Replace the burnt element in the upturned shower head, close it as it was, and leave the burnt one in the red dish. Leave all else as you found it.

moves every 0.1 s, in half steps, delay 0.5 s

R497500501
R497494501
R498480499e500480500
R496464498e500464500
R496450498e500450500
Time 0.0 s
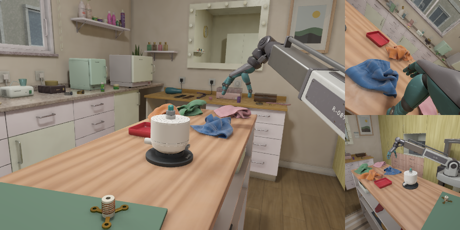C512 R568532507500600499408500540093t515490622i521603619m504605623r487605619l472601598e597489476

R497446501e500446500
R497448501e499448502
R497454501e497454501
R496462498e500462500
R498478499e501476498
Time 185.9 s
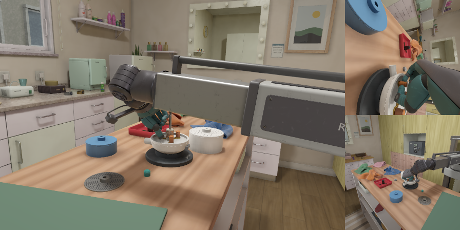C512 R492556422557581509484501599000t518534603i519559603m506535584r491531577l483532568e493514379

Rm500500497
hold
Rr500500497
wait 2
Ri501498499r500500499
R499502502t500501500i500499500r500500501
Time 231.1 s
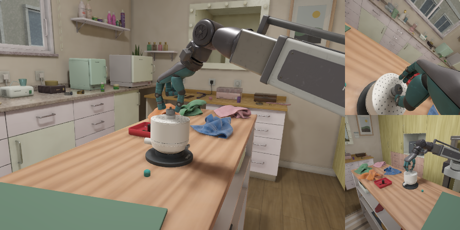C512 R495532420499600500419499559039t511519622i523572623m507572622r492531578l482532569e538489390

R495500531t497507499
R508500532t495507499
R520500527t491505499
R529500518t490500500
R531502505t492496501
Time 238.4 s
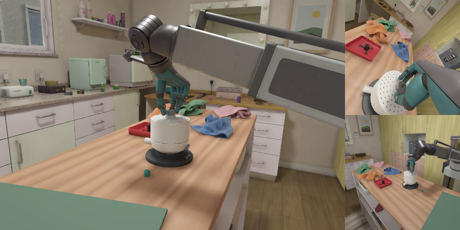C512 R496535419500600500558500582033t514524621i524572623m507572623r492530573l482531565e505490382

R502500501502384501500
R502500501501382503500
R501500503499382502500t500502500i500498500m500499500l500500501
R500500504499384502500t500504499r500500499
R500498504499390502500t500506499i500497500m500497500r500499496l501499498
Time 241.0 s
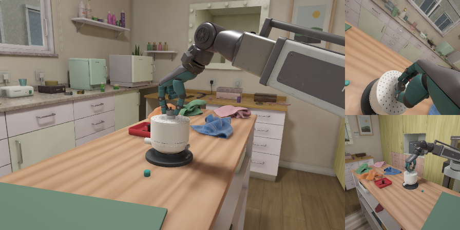C512 R497535418500600499427501568022t514529622i524566623m506567622r492529571l483531563e538491387

R498500504501610498500t499500500i500501500m500501500r499500500l500500501
R498498504499570497500t500499500r499500500l499500500
R498498504499528497500i500502500m500501500r500500499l501500500
R499500502t501499500m500501500r501500500l501500500
Rt501497500i500503500m500503500l501500500
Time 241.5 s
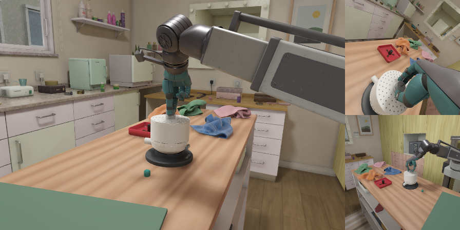C512 R497534419499600500521501598022t514529622i524566623m506567623r492530570l483531562e516490378

Rt501495500i500503500m500504500
Ri500503500r499500502l500500502
Ri500503500r499500503l500501505
R499500502500494500500m500501500r499501506l500501506
R499500502500454500500r499501503l500501506
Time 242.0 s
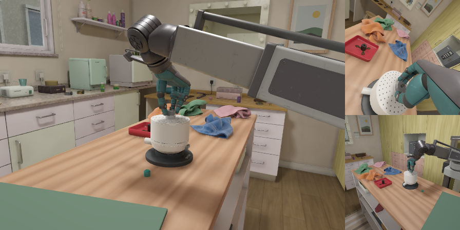C512 R497534419500600501567500574026t514527622i524567623m506568623r492530570l483531562e502490383

R500500500500412500500r500501503
R503500499500388500500r500501502
R503500499500384500500l500501502
R502500501502384501500
R500500500502384501500
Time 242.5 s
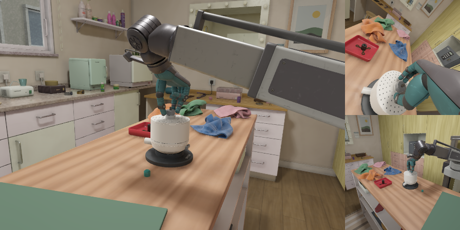C512 R497534419500600500566500575034t514522622i524572623m506572623r492530574l482531566e502490383

R500500500502382501500
R502500501499382502500
R501500503499382502500
R501500503499384502500t501502500i500499500m500498500
R499500502499384502500t501504499m500499500
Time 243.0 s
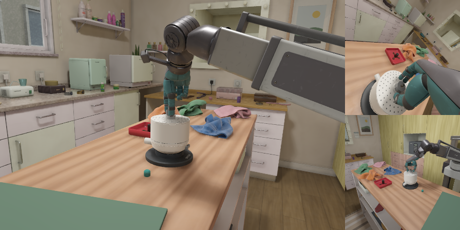C512 R497535419501600499481501598035t514522622i524572623m506572623r492531578l482532570e525491379

R501498503499390502500t501506499i500498500m500497500r500499496l501499498
R501498503499428502500t500502500m500499500r499500500l500500501
R499500502499470502500t500503500m500498500r500500499l501500500
Rt500498500m500501500r500500501l500501502
Rt499500500i500499500m500498500
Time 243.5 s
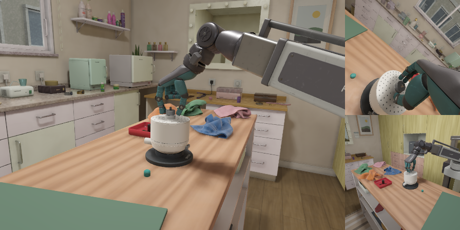C512 R497535418501600500406501533035t515522622i524572623m506572623r492531578l482532570e541491395

R499500502t500503500i500496500m500496500
hold
Rt500501500i499500500m500499500
Rt500504499i500499500m500498499r500499497l501500498
Rr500499496l501499496
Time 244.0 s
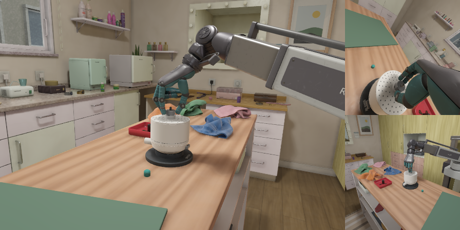C512 R497534419499600500402499481029t515526622i524570623m506570623r492531578l482532570e540490409

R497500501500508500500t500505499i500498500m500497499r500499496
R497500501500546500500r500499496l501499496
R498502499498588499500r500499496l501500497
R498502499500612500500t501506499i500498500r500499496l501500497
R498500499502616501500m500498500r500499496
R496500500502618501500t503505499r500500497
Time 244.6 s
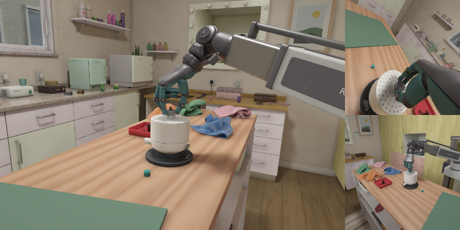C512 R497534419499600500402499482024t515528622i524567623m506567623r492530576l482532568e540490409

R496500500502618501500
R495500502502618501500r500500498l501500500
R496500503500616500500
R496500503500616500500
R496500503500618500500t502504499
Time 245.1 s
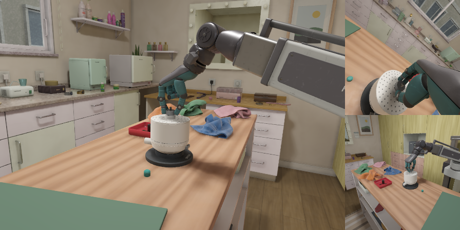C512 R497534419500600499420500560022t514529622i524567623m506566623r492529571l483531563e540491391

R495500504501618498500t501501500i500499500m500499500r500500499
R495500504499610497500t500499500i500501500m500501500r500500501l500500501
R496500503499572497500r500500501l500500501
Rt500499500i500502500m500501500r499500500l500500501
Ri500502500m500501500r500500499l500500499
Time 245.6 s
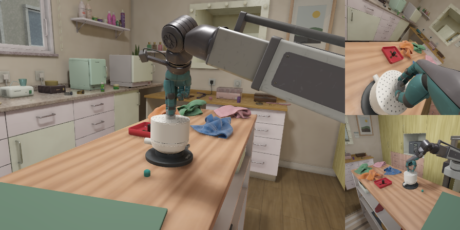C512 R497535419499600499511501599022t514529622i524566623m506566623r492529570l483531562e522491378

Rt500497500i500504500m500503500r500500499
R499500502500500500500t501495500i500506500m500505500r500501502l500500502
Rt501496500i500504500r500501503l500501504
Rr499502505l500502504
R499500502500492500500r499501503l500502504
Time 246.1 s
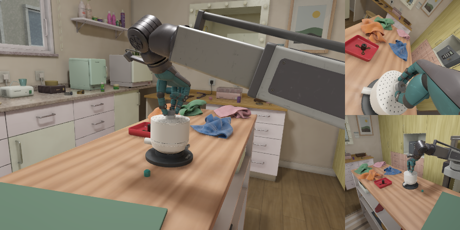C512 R497535419499600500567500574026t514527622i524567623m506567623r492529571l483531563e502490384

R499500502500454500500r499501503l500501502
R499500502500412500500r500500502l500500502
R503500499501390498500r500500502
R501500498503384499500l500500502
R500500500502384501500l500500503
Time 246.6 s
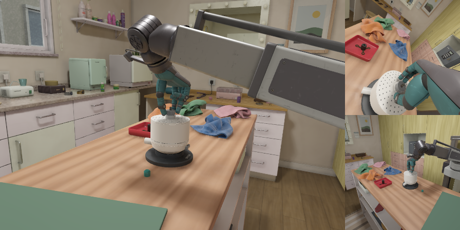C512 R497534419499600500567500574035t514522622i524573623m507572623r492531574l482532566e502490384

R500500500502382501500
R502500501502382501500
R502500501499384502500
R501500503499384502500
R501500503499382502500t500502500i500497500m500498500
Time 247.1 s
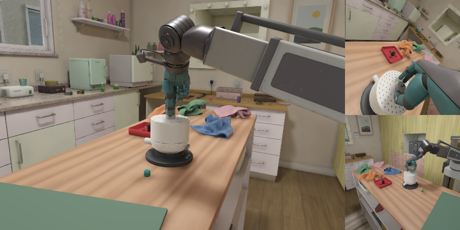C512 R497535419501600500491500600035t515522622i524573623m507573623r491531578l482532568e520491378

R501500503500382500500t501504499i500496499m500497499
R500498504499390502500t501506499i500495499m500496499r500499496l501500498
R498498504499428502500t500501500i500499500m500499500r500500499l500500501
Ri500501500
Rr500501501
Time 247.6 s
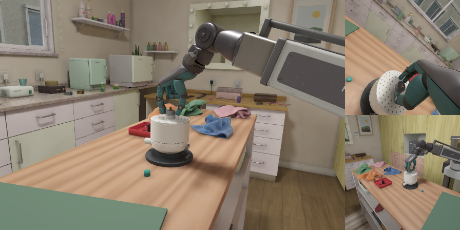C512 R497535418501600500410501543035t515522622i524573623m507573623r491531578l482532570e540491390

Rt500501500i500499500m500498500
Rt500504500i500497500m500496500
Rm500496500
Rt500501500i500501500m500499500
Rt500505499i500499500m500498499r500499497l501500498
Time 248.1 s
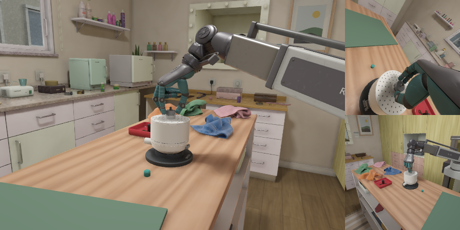C512 R497534419500600501402500482029t515525622i524569623m507570623r491531578l481532570e539490409

Rr500499496l502499496
R500500500500506500500m500497499r500499496
R500500500500538500500t500505499i500498500r500499496l501499496
R497502501500574500500r500499496l501500497
R498502499499592502500t501505499r500499496
R497500501499598502500m500497500r500499496l501500498
R497500501500598500500t502505499r500499496
R496500500502592501500
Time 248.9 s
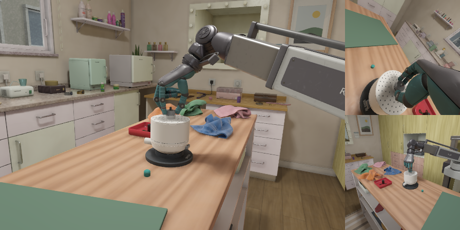C512 R497534419500600500401500483023t515528622i524567623m507566623r491531575l482531567e540490408

R496500500502560501500
hold
hold
Rt504505499
Rm499499499r500500499
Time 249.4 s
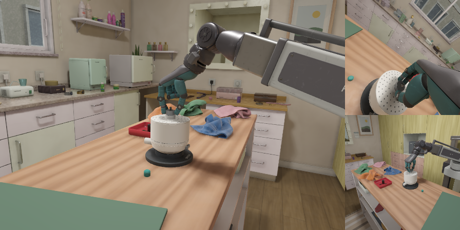C512 R497534419500600499417500556022t514529622i524566623m507565623r492529571l483531563e540491390

Rt504504499r500501500l501501502
Rt503504499i499500500
Rt503506499i499499500
Rm500498499
Rr500500498l501500500
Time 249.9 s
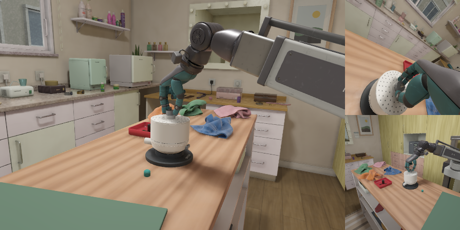C512 R497534419499600500435500576022t514528622i524566623m507565623r492529570l483531562e537491385

R497500501500508500500t502507498
R497502501500546500500t502506498r500499497
R497502501500580500500
R497500501500564500500
R496500503500528500500t502508498i500497499m500496499l501500500
Rt503511497i500495499m500495499r499500496l501500498
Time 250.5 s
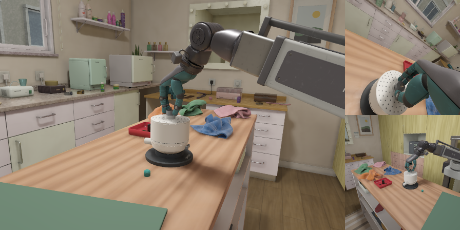C512 R497534419500600500435500576022t515528622i523566623m506565622r492530571l483531563e537491384

Rt503512497r500499496l500500497
Rt503514496i499495499m500495498r500499496
Rt503513496r500500496l500500498
Rt502511497i499497499m500496499l501500498
Rt502509497i500498499m501497499r500500497
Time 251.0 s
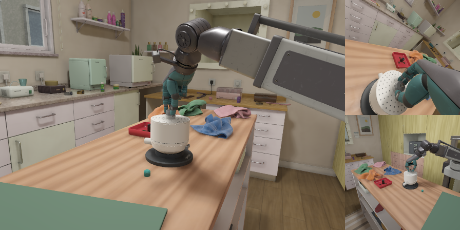C512 R497534419499600500470500595022t515529622i523566623m506565622r492529570l483531562e529491379

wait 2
R496500503500546500500t503514495i499495499m500494498
R496500503500584500500t503520493i499492499m499492497
R496500503500568500500m499491497
R496500503500528500500t503520493i499491498
Rt504518494i499493498m500492497
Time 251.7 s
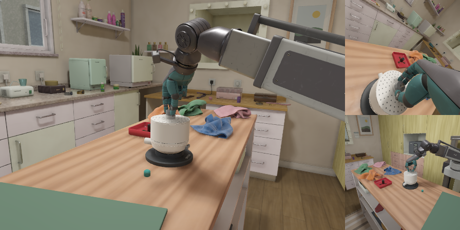C512 R497534419500600500470500595021t515529622i524566622m506565623r492529564l483531557e529491379

Rt504515496i499495499m500494498
Rt504512496i499497499m500495498
Rt503511497m500496499
Rt503509498i499498500m500497499
Rt503508498
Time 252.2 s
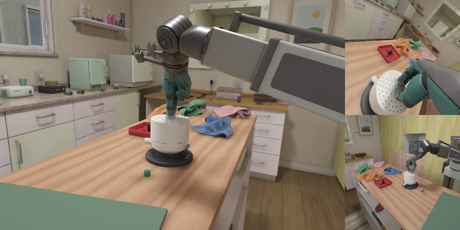C512 R497535419499600500510500599020t514529621i524565623m506564623r493529564l483531557e519491378

Rt503509498
Rt502507498i500498499m500497499r499501499l501500502
R498500504500508500500t502505499i500499500m500499500r499501501l501500503
R498502504498546499500t502504499r499501503l501500505
R496502503498580499500t502503499i500500499r499501505l500501506
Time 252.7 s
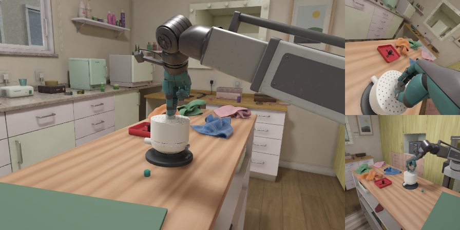C512 R497535419499600500511500599021t515529622i523565623m506565623r493529564l483531557e519491378

R496500503500564500500t501503499i500500499r499500505l500501506
R496500503500528500500m501499499r500500504l500501505
Rt501505499r500500503l501500504
Rt502510497i500497500m500495498r500500501
Rt503517495i499493499m499492497r500500497l501500499
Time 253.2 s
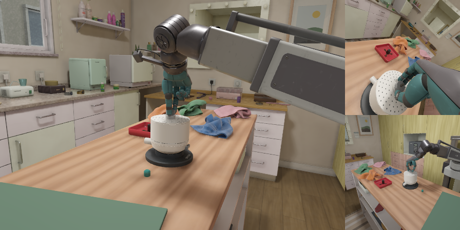C512 R497534419499600500523500597022t515528622i523566623m506565623r492529566l483531559e516491378

Rt503521492i499491498m499489496r500499496l501500497
Rr500499496l501500496
Rt503518493r500499496l501500496
Rt503517494i499493499m500491497r500499496l501500496
Rr500499496
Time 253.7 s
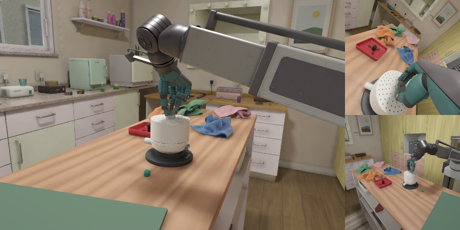C512 R497535419499600500550500587022t515529622i523566622m507566623r492530573l483531565e508490380

R498500504500504500500r500500496l501500497
R498500504500524500500t503514496i499495499m500493498
R498500504500544500500t502510497i499497499m500495498r500500497
R498500504498536499500t502508498i500498499m500496499r500501497
Rt502506499i500499500m500497499r499501498l500500502
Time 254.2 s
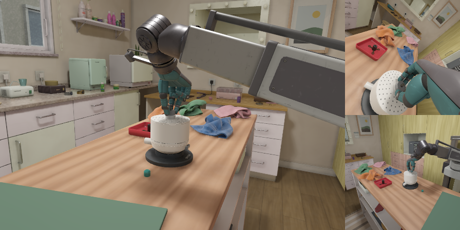C512 R497535419499600500550500587020t515530622i523565623m506565623r492528568l483531559e508490380

Rt502505499r499501501l500500503
R498500504500500500500t502506499l500500504
Rr500500502l501500504
Rt502504499i500499500m500498499r500500502l501500504
Rr500501502l501500504
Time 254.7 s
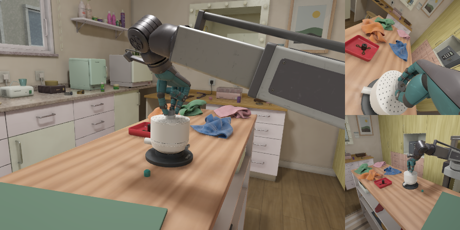C512 R497535419500600500567500574021t514529622i523565623m506566623r492529564l483531557e502490383

Rt502503499i500500499r500501503l500501505
Rr500501503
Ri500501500m501499500r499500503l500501504
R499500502t501502500m500499500r500500501l500500502
Rt500501500i500500501r500500499l500500499
R499498502t500499500m499500500
Rm500501500r500500498
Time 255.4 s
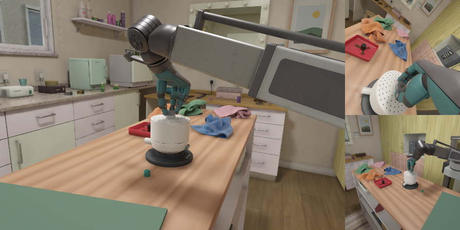C512 R497534419500600500567500574022t514528622i524566623m506566623r492530571l483531563e502490384

R499500502500492500500t500499500i500501500
R499502502500454500500t500499500m500502500
R499502502500412500500t500497500i500504500m500503500
R501500498500388500500t501495500i500505500m500505500r500500502l500500502
R501500498502384501500r500501503l500500504
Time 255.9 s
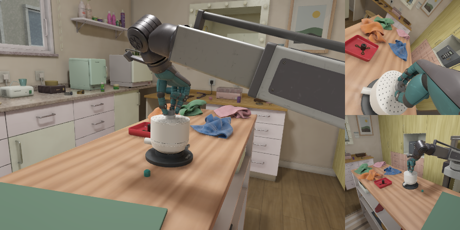C512 R497534419500600500567500574024t514527622i524566623m506567623r492530572l482531564e502490384

R502500501502384501500t501498500r500500504l500500505
R502500501502384501500r499501503
R502500501502382501500r499501503l500501502
R502500501502382501500l500501502
R501500503501384503500l500501502
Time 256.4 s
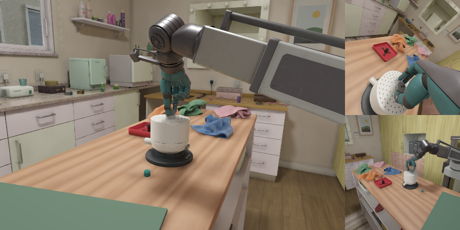C512 R497534419500600499512501599032t514523622i524570623m506571623r492530572l482531564e515490379

R501500503499384502500t500503500i500498500m501497500r500500501
R499500502500382500500
R499500502500390500500
R501500503499428502500
R501500503
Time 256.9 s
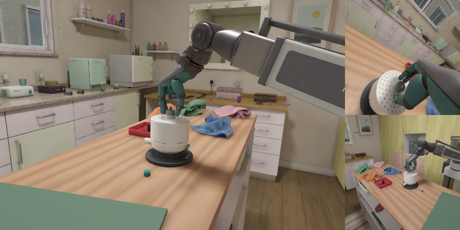C512 R497534419501600500420500561035t515522622i524572623m506573623r491532577l482532569e537491386

R500500500497494501500
Rt500502500i500496500m500497500
R497500501t500501499m500498499
Rt500506498i500494499m499496499r500499498l501500499
Rt500506499i500494499m499496499r500499496l501500497
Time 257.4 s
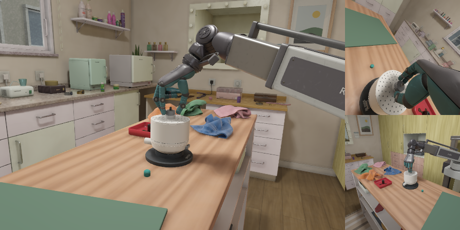C512 R497534419499600501402499482030t515525622i524570623m507570623r491532578l482532570e540490408

R499500502500508500500i500496499m500497499l502499496
R499502502498544499500r500499496l501499496
R498502499498584499500r500499496
R498500499500604500500m500499500r500499496
R497500501502602501500t502504499r500499496l501500499
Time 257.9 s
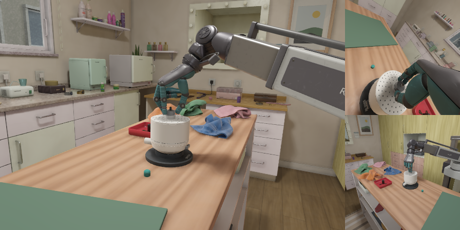C512 R497534419499600500402499481024t515528621i524566623m506567623r491531578l482532569e540490409

R497500501502566501500t503505499
R499500502502528501500m500498499r500500497l501500499
R499500502r500500497
hold
hold
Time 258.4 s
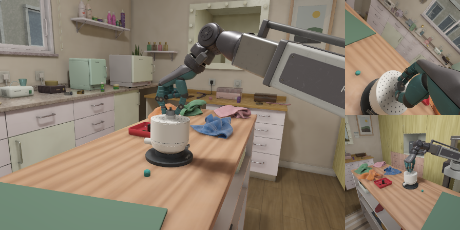C512 R497534419500600499408500539023t514528622i524566623m507566623r491530573l483531564e541491397

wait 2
R497502501500544500500t503510497i498494499m499496499
R498502499500584500500t503516494i498491498m499493498r500500497l501500499
R498500499502568501500t503519493i498489497m499492497r500499496l501500497
R497500501502528501500t503518494i498489498
Rr500499496l501500497
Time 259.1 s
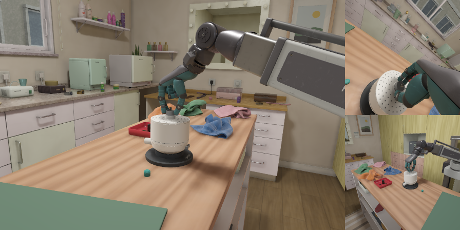C512 R497534419500600500418500557023t515528622i524565623m507566622r492530570l483531562e540491389

Rr500500496
Rt503515495i499491498m500494498
Rt502510497i500494499m501497499r500500497l500501499
Rt502508498i500495499m501498500
Rt502506498i499496499m501499500r500501498l500500501
